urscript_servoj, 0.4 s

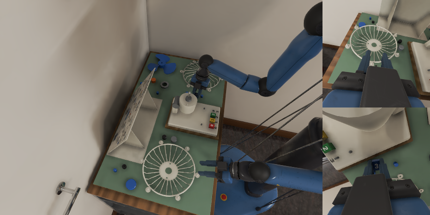R joints 9 -1 105 12 -103 -82, 435 -224 893, 5 19 -98, 97 -23 0, 20. L joints 1 -46 127 0 -20 1, 345 220 952, 87 1 -49, 2 -100 0, 34. Torso joints 766. Base. Camera 449 524 1806, 15 -55 -82, -97 -26 0
servoj([0.1485, -0.0125, 1.8390, 0.2064, -1.8036, -1.4342]) # right
rq_move(200) # right
servoj([0.0139, -0.8050, 2.2083, -0.0069, -0.3501, 0.0121]) # left
rq_move(162) # left
set_torso([0.766])
set_base([0.000, 0.000, 0.0000])

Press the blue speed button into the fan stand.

servoj([-0.0046, -0.2662, 2.0943, 0.1011, -1.6543, -0.4746]) # right
rq_move(255) # right
servoj([0.0125, -0.8049, 2.2083, -0.0102, -0.3503, 0.0157]) # left
set_base([0.000, 0.000, 0.0001])
